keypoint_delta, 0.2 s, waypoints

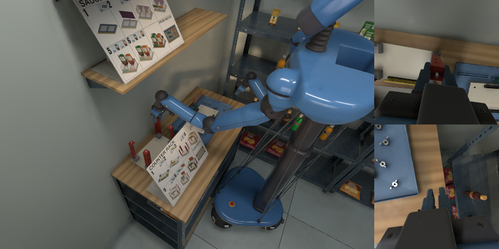R 422 1036 1339, -21 91 36, 50 -22 84, 12. L -174 974 962, -21 97 14, 56 0 83, 28. Base. Camera 1984, 2 73 69, 100 -2 0

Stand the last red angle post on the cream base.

R501500499499500501499499501 L501510500482500477514500523 B500500500
